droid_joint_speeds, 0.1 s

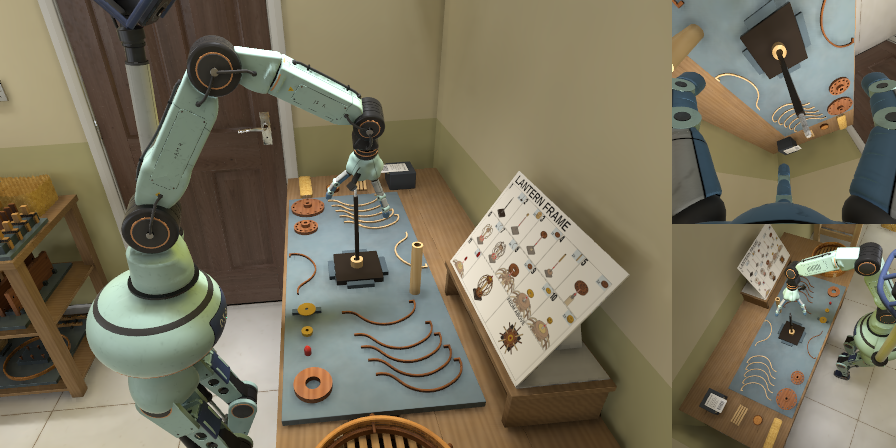R joints -10 20 96 23 58 -125, 485 174 294, -2 34 -94, -54 79 30, 142, tips 0 -94 139, 80 46 140, -79 45 141. Torso joints 307. Base. Camera 377 -892 851, 2 86 -52, 100 -6 -5

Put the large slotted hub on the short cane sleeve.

[-0.40, -0.25, -0.05, -0.21, 0.03, 0.27, 0.00, 0.000, -0.010, -0.007, 0.015, 0.004, -0.003, -0.019, 0.006, -0.011, 0.000, 0.000, 0.000, 0.00]
